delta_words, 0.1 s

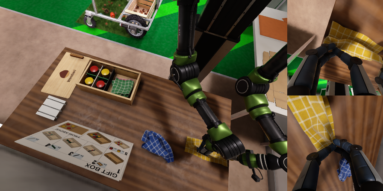R 356 722 25, -10 96 -28, -42 -29 -86, 0, tips 0 -4 145, 12 3 147, -12 3 146. L 522 723 -8, 2 99 13, -100 2 -1, 0, tips 0 2 145, 12 -7 146, -12 -3 146. Base. Camera 813, 6 91 41, 100 -7 0

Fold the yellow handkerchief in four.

R right 4 up 14 away 15 tipnear 3 cw 3t500519489i500484492m500485492 L right 5 up 15 away 9 tipnear 2 ccw 4 tipleft 2t500483491i500514494m500513494 B500500500
